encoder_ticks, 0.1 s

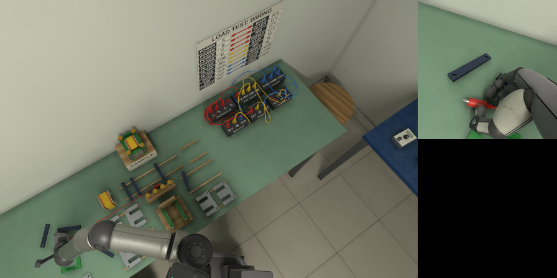R joints 98 10 22 63 80 35 -22, 662 -172 12, 41 28 -87, 30 -94 -16, 10, tips 15 23 91, 14 55 92, 5 36 62, -8 34 55. Torso joints 798. Base. Camera 36 -124 1329, 1 -40 -92, -100 -4 1
3160,2160,2295,2768,2962,2442,1800,10,15,23,91,14,55,92,5,36,62,-8,34,55,798,0,0,2048

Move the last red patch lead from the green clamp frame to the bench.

3136,2161,2299,2740,2967,2430,1789,10,15,23,91,15,56,92,5,36,62,-8,34,55,798,0,0,2048
